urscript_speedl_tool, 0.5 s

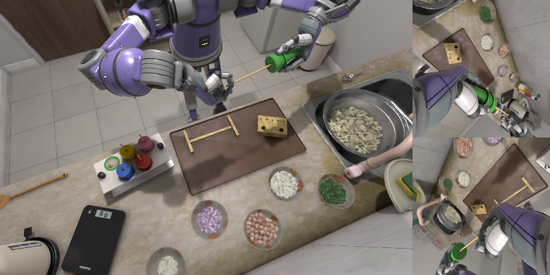R 67 459 391, 87 8 49, 1 98 -19, 0, tips 18 37 106, 19 52 108, 6 45 63, -10 42 56. L 205 455 467, -88 11 -47, -25 -94 25, 32, tips 14 -23 124, 23 -69 125, 6 -70 125, -10 -43 56. Base. Camera 855, -2 90 44, 100 2 0

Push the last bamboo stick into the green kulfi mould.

speedl(in_tool([-0.002, -0.001, 0.006, 0.00, 0.00, 0.00]), a=5) # right
rq_move(255) # right
set_thumb([0.004, 0.027, -0.020]) # right
set_index([0.007, -0.023, -0.023]) # right
set_middle([0.000, 0.000, 0.000]) # right
set_ring([0.000, 0.004, -0.001]) # right
speedl(in_tool([0.000, 0.000, 0.000, 0.00, 0.00, 0.00]), a=5) # left
rq_move(211) # left
set_thumb([0.000, 0.000, 0.000]) # left
set_index([0.000, 0.000, 0.000]) # left
set_middle([0.000, 0.000, 0.000]) # left
set_ring([0.000, 0.000, 0.000]) # left
set_base([0.000, 0.000, 0.000])
